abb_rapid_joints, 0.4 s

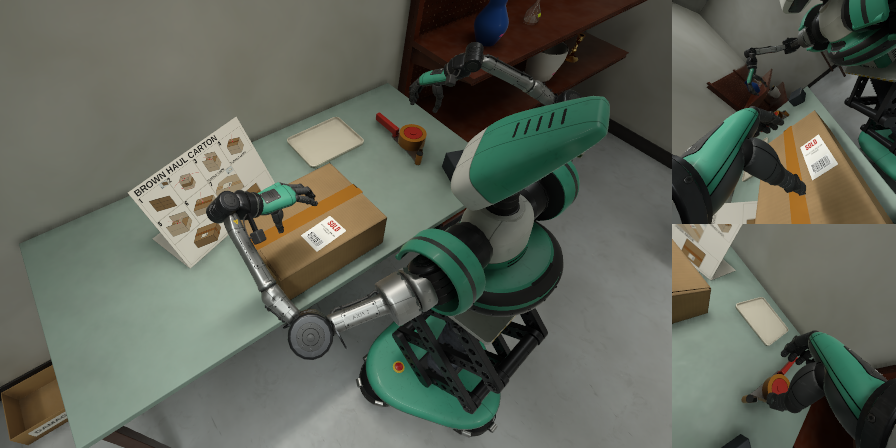R joints 109 75 -74 114 87 -79 25, 497 -277 299, 1 0 -100, 97 26 1, 62, tips 15 8 124, 21 85 125, 4 85 125, -12 86 122, -27 88 109. L joints 60 71 -23 89 -43 103 114, 417 320 295, -2 -37 -93, 10 92 -37, 96, tips 15 9 124, 21 -103 125, 4 -103 126, -13 -104 122, -27 -100 105. Torso joints 217. Base. Camera -120 672 1104, 44 -40 -80, -67 -74 1
T_ROB_R: MoveAbsJ [109.3,75.2,-73.5,113.5,87.5,-78.5,24.9], vmax, fine, tool0;
T_ROB_R: g_MoveTo 62.4;
T_ROB_R: Set_thumb [15.0,7.8,124.1];
T_ROB_R: Set_index [20.6,85.1,125.5];
T_ROB_R: Set_middle [3.6,85.3,125.0];
T_ROB_R: Set_ring [-12.5,86.1,121.6];
T_ROB_R: Set_little [-27.3,88.5,109.2];
T_ROB_L: MoveAbsJ [59.8,71.4,-22.9,89.0,-42.6,102.8,114.4], vmax, fine, tool0;
T_ROB_L: g_MoveTo 96.0;
T_ROB_L: Set_thumb [14.8,8.9,124.0];
T_ROB_L: Set_index [20.7,-103.3,124.8];
T_ROB_L: Set_middle [4.1,-103.3,125.5];
T_ROB_L: Set_ring [-12.6,-103.7,121.8];
T_ROB_L: Set_little [-27.2,-99.7,104.7];
Set_torso [216.5];
Set_base [0.0,0.0,0.0];

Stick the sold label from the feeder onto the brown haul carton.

T_ROB_R: MoveAbsJ [109.3,75.1,-73.6,113.5,87.4,-78.5,24.9], vmax, fine, tool0;
T_ROB_R: g_MoveTo 62.6;
T_ROB_R: Set_thumb [15.1,7.7,124.1];
T_ROB_R: Set_index [20.6,85.3,125.5];
T_ROB_R: Set_middle [3.6,85.4,125.0];
T_ROB_R: Set_ring [-12.4,86.3,121.6];
T_ROB_R: Set_little [-27.3,88.4,109.2];
T_ROB_L: MoveAbsJ [61.8,70.3,-22.6,83.6,-40.6,106.3,114.3], vmax, fine, tool0;
T_ROB_L: Set_thumb [14.8,11.8,123.6];
T_ROB_L: Set_index [20.6,-105.3,124.4];
T_ROB_L: Set_middle [4.1,-106.2,125.4];
T_ROB_L: Set_ring [-12.6,-106.2,121.7];
T_ROB_L: Set_little [-28.1,-104.1,102.3];
Set_base [0.3,0.1,0.0];
